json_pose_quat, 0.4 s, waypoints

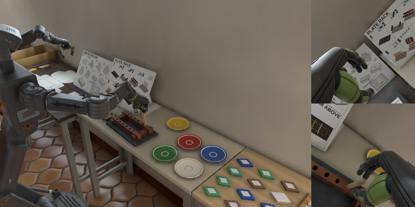R 555 -345 130, 0 0 -100, 100 -7 0, 28, tips 15 24 124, 25 68 126, 7 66 125, -10 41 61, -22 41 55. L 480 289 347, 17 -5 -98, -95 25 -18, 44, tips 15 -17 124, 24 -76 126, 6 -76 125, -10 -40 66, -22 -39 59. Base. Camera -357 -1463 998, 59 64 -49, 72 -69 -3
{"right": {"position": [0.555, -0.345, 0.130], "rotation": [0.002, -0.731, -0.683, 0.000], "gripper": 0.028, "thumb": [0.015, 0.024, 0.124], "index": [0.025, 0.068, 0.126], "middle": [0.007, 0.066, 0.125], "ring": [-0.010, 0.041, 0.061], "little": [-0.022, 0.041, 0.055]}, "left": {"position": [0.480, 0.289, 0.347], "rotation": [0.053, -0.609, 0.788, -0.072], "gripper": 0.044, "thumb": [0.015, -0.017, 0.124], "index": [0.024, -0.076, 0.126], "middle": [0.006, -0.076, 0.125], "ring": [-0.010, -0.040, 0.066], "little": [-0.022, -0.039, 0.059]}, "base": [0.000, 0.000, 0.000]}

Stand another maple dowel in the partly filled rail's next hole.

{"right": {"position": [0.551, -0.318, 0.168], "rotation": [0.002, -0.742, -0.670, -0.001], "gripper": 0.037, "thumb": [0.015, 0.021, 0.124], "index": [0.024, 0.073, 0.125], "middle": [0.007, 0.073, 0.125], "ring": [-0.010, 0.040, 0.064], "little": [-0.022, 0.041, 0.058]}, "left": {"rotation": [0.053, -0.609, 0.788, -0.073], "thumb": [0.015, -0.018, 0.124], "index": [0.024, -0.076, 0.125], "little": [-0.021, -0.039, 0.060]}}
